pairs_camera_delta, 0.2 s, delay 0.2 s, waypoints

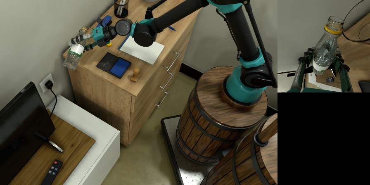R -297 -220 1288, -91 29 29, 38 36 85, 58. Camera 1864, 7 -53 -85

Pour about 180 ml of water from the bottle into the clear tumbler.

position x=+0 y=+1 z=-3 rotation rx=-5.8 ry=-2.0 rz=+0.8 grip=-9
